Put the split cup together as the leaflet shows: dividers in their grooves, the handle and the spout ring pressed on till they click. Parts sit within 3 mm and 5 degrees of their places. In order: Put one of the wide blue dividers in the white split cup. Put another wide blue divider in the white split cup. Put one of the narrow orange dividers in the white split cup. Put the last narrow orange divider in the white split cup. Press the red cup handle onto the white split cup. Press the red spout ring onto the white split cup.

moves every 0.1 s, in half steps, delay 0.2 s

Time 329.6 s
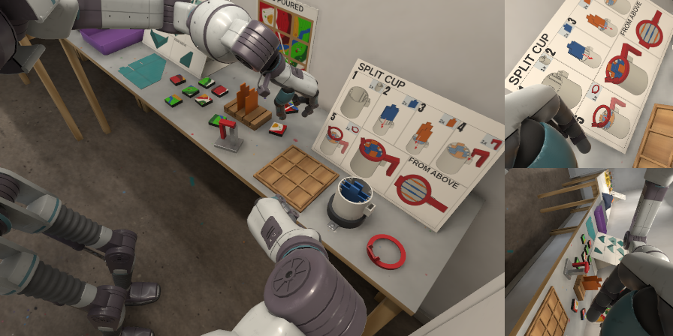C549 R520626327547571553431492572025t521526653i522590655m509555593e435613210 L529642427497598518403501477026t521474653i522410654m509446592e436607504

L432498601503442503500e451484530
L440500592503450503500e453484530
L447500583503458503500e454480527
L455504569503472503500e456478524
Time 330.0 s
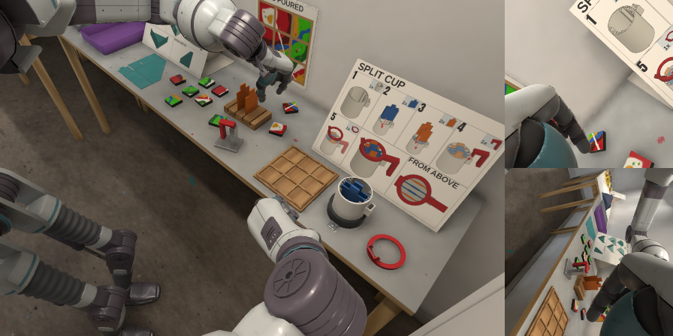C549 R520626327547571553431492572025t521526653i522590655m509555593e435614210 L513641449489598515422500438026t521474653i522410654m509446592e424603512

L464504553503484503500e454476527
L473510537
L483512523501498502500
L492508513
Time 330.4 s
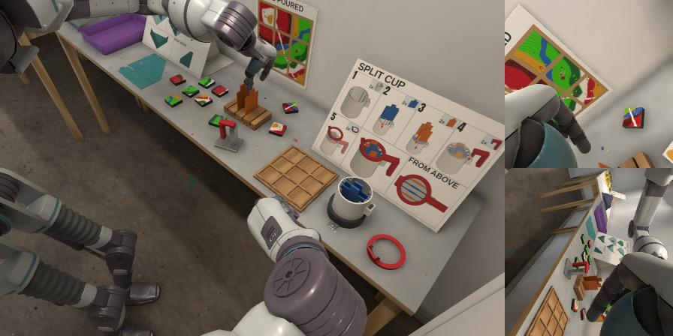C549 R520626327547571553431492572025t521526653i522590655m509554593e435613210 L504641464485598513437500422026t521474653i522410654m509446592e414598518

hold
hold
L500524500500502500500
L501544502t500496500i500503500
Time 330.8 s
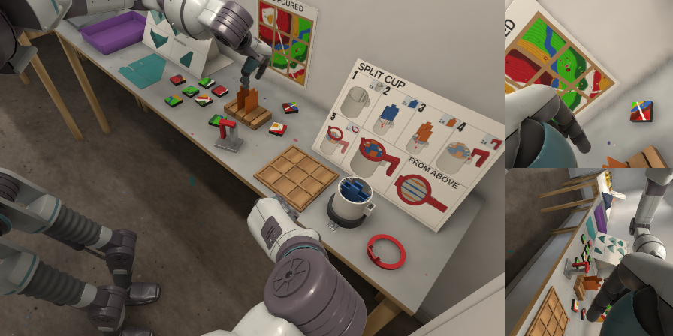C549 R520626327547571553431492572025t521526653i522590655m509555593e435613210 L501643468484598513438500422026t521474653i522410654m509446592e410596520

L499544503i501504500
L500530500t500496500
L500518500t500496500i501504500
Lt500496500i500504500
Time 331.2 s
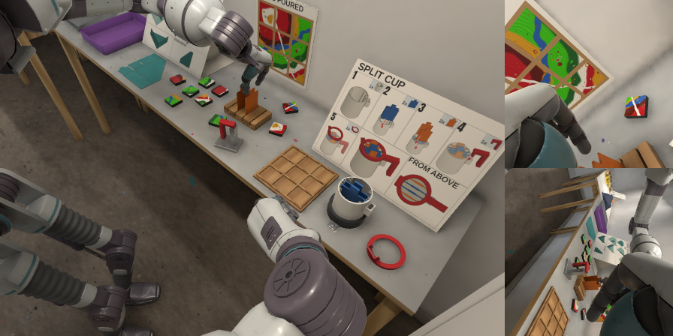C549 R520626327547571553431492572025t521526653i522590655m509554593e435613210 L501650468484598513437500422022t522471653i522412654m509446592e409598520

Lt500496500
Lt500496500i500504500
Lt499496500i500504500
Lt499496500
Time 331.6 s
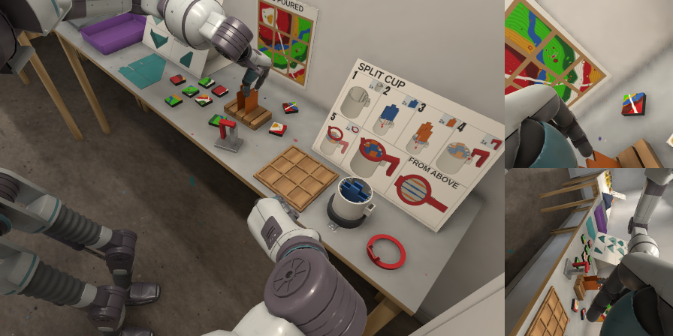C549 R520626327547571553431492572025t521526653i522590655m509554593e435613210 L501652468484598513437500422016t522467653i523416655m509446592e409599520

Lt500496500i501504500
Lt500495500i500504500
Lt501500500i500499500
Lt500497499i500502499
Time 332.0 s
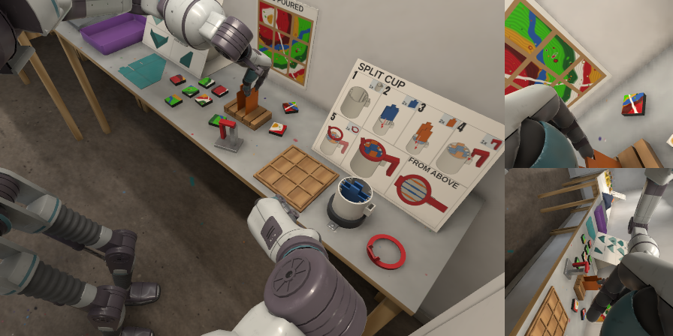C549 R520626327547571553431492572025t521526653i522590655m509554593e435613210 L501652468484598513437500422010t521463653i523420655m509446592e409599520

L500496500t501493498i501506498m500500497
L500476500t501491498i502509498m500501496
L504452494i501508498
L519438470500502500500i501508498m500500496
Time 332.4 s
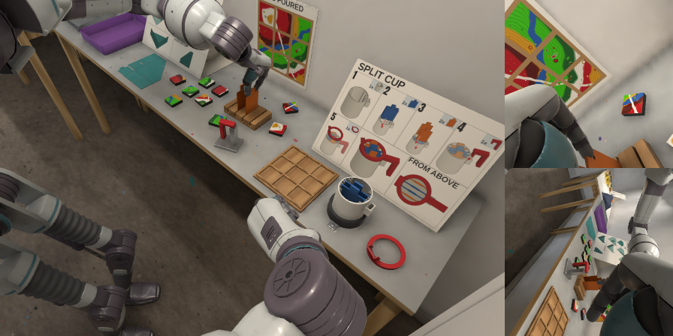C549 R520626327547571553431492572025t521526653i522590655m509554593e435613210 L501652468484598513437500422008t521462653i523421654m509446592e409599520

L534440441501506502500t501492498m500500496e568516471
L550452414500520500500m500500496e584522461
L560464400500536500500i501508498m500500496e584522455
L561472393500546500500e577520455
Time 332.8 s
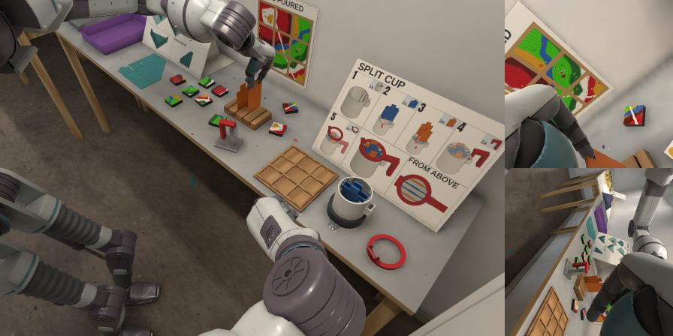C549 R520626327547571553431492572025t521526653i522590655m509554593e435613210 L505640462484598513436500424007t521461653i523421654m509446587e416600517

L561470393497552499500m500500496e572508457
L561476393497556499500e566506459
L561474393497556499500m500499497e562504459
L563474392496556499500e561500457
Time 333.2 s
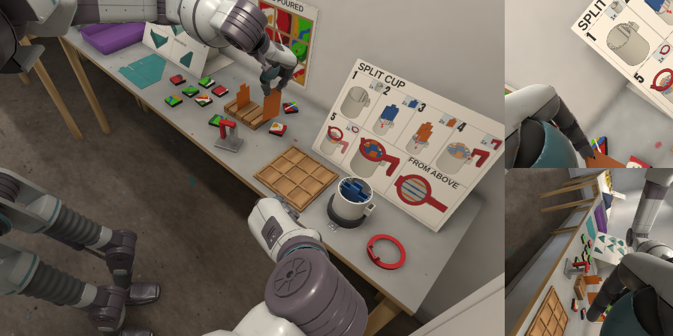C549 R521626327547571553431492572025t521526653i522590655m509554593e435613210 L518633440489598517415500448007t522461653i523421654m509446583e434603507

L563474392496556499500e559498457
L561476393496558499500t500492498m500499499e556498454
L562472395496556499500e555494453
L562474395496556499500e556492450
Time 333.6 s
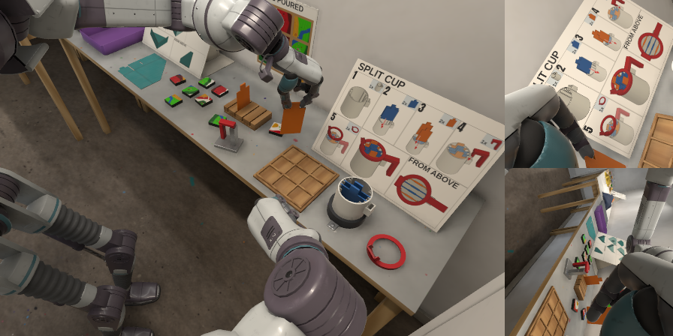C549 R520626327547571553431492572025t521526653i522590655m509555593e435614210 L531627416496598520401499487007t522461653i523421654m509445580e448603497

L562476395496556499500e556494448
L562476395496556499500e554492444
L560476400496554499500e553488441
L554480408496548499500e547490443
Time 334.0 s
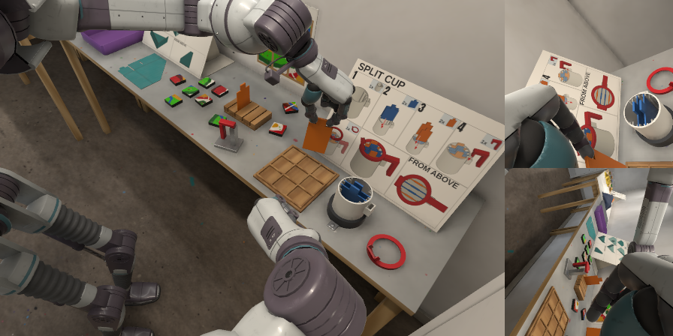C549 R520626327547571553431492572025t521526653i522590655m509555593e435614210 L544621393503598519404498528008t521461653i523421654m509444579e461602485

L549488418496540499500e542494445
L541500432496526499500e533498450
L534510445497514499500
L520520467497508499500
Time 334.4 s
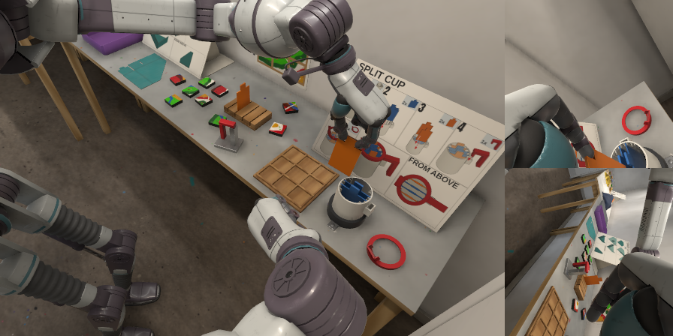C549 R520626327547571553431492572025t521526653i522590655m509554593e435613210 L556617373509598516420497560008t521461653i523421654m509444579e472599472

L511526483
L505520496
L502510499
hold
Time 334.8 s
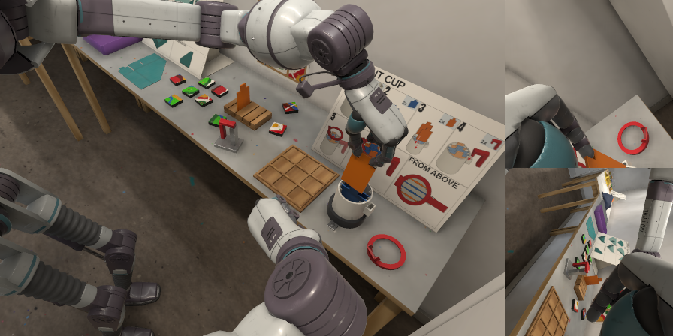C549 R520626327547571553431492572025t521526653i522590655m509554593e435613210 L561620364510598515425498566008t521461653i523421654m509444579e476600465

hold
L497512503498500494500
L496524506495500491500
L496528506
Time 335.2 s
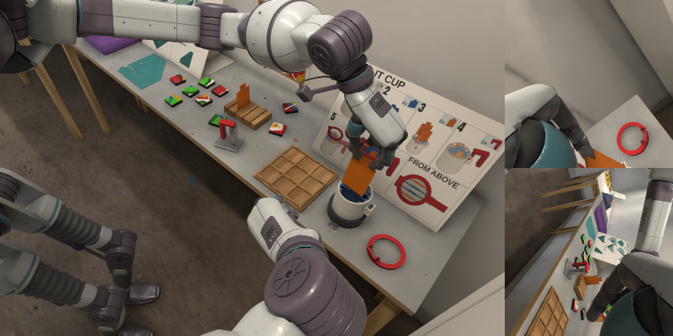C549 R520626327547571553431492572025t521526653i522590655m509555593e435613210 L561622364510598514425499566008t521461653i523421654m509444579e476601465

L499522503
L500518500
L501516497
L499516498
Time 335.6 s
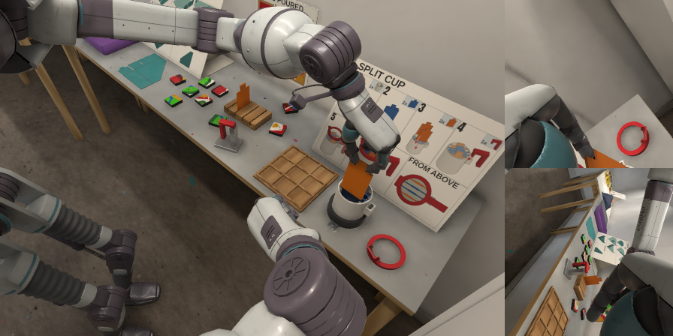C549 R520626327547571553431492572025t521526653i522590655m509554593e435613210 L561626365514598512425503566008t521461653i523421654m509444579e473605467

L500516500
hold
L500502500
hold
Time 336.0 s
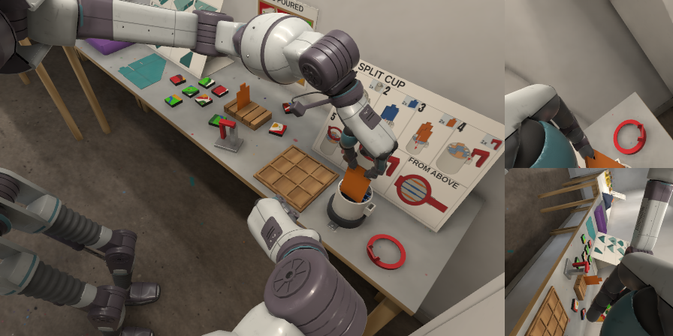C549 R520626327547571553431492572025t521526653i522590655m509555593e435613210 L561630365514598512425503566008t521461653i523421654m509444579e472606467

hold
L500532500500502500500
L499564503
L499582503e482532504
L501576502
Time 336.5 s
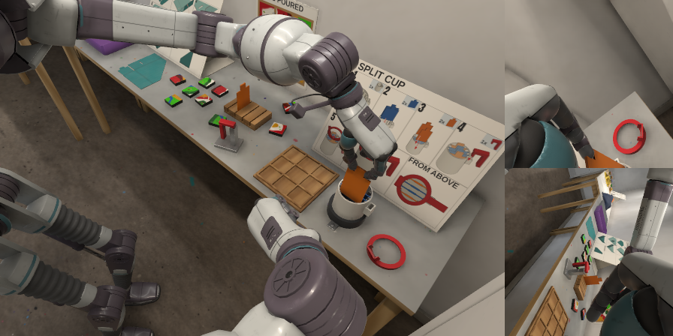C549 R520626327547571553431492572025t521526653i522590655m509554593e435613210 L561632364514598512425503566008t521461653i523421654m509444579e471608467

L500560500
L497542499500502500500
L500522500
L500514500
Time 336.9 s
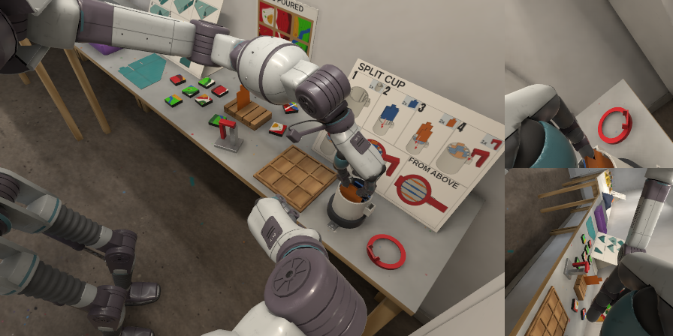C549 R520626327547571553431492572025t521526653i522590655m509554593e435613210 L561648365514598512425503566008t521461653i523421654m509444579e468614467

L500506500
hold
Lt502492498
hold
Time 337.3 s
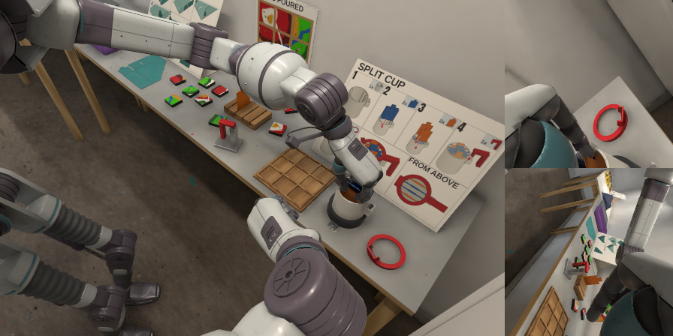C549 R520626327547571553431492572025t521526653i522590655m509555593e435613210 L561652365514598512426503567008t521461653i523421654m509444579e467616467

L500500500t501494499i501506499
L500502500t500498500i500502500
Lt499500500i500499500
L500502500t500501500
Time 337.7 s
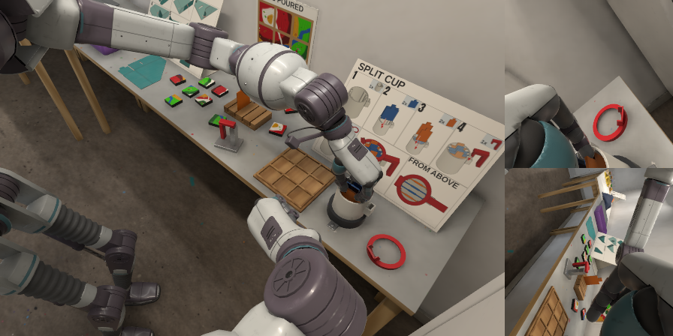C549 R520626327547571553431492572025t521526653i522590655m509555593e435613210 L561652365514598512426503567008t522461653i523421654m509444579e467616467

hold
Lt500501500i500499500
Lt500503500i500497500
Lt500510500i499492500m500501504
L499492503t500514500i498491500m500501508
L493466511t501514499m500502509
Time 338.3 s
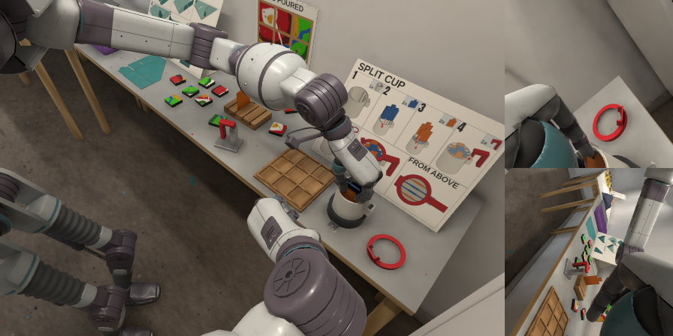C549 R520626327547571553431492572025t521526653i522590655m509554593e435613210 L561652365514598512426503567011t521463653i523419655m509444579e467616467

L482448532500498500500t501511499i500497500m499500508
L460456565500492500500t500501500m499500506
L441478591501482502500t500497501e447488578
L435490604501466502500m500500503e437492580
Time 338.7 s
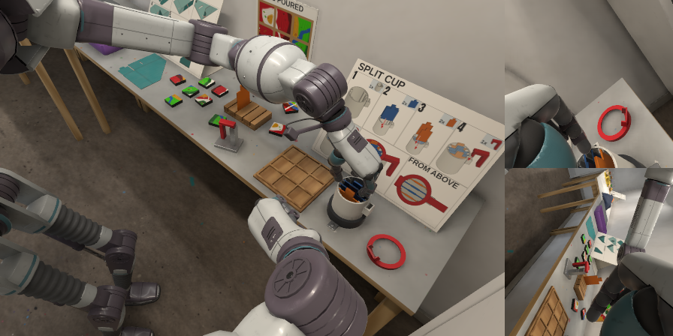C549 R521626327547571553431492572025t521526653i522590655m509554593e435613210 L559646368514598512425503567029t521477653i522410655m509446588e466614470

L436494606503452501500t500497500e438498569
L435500604503446501500e438500563
L435500604503446501500
L434498605503444503500
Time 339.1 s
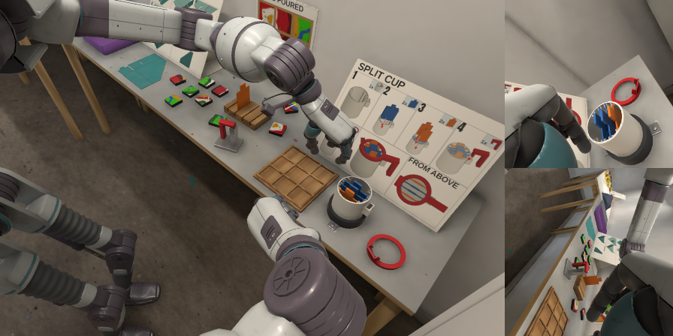C549 R520626327547571553431492572025t521526653i522590655m509555593e435613210 L546642389511598515412503548026t521475653i522410655m508446592e454612487

L434498607503444503500
L437498608503444503500e446486545
L437498608503444503500e446482545
L434498607503444503500e447482540
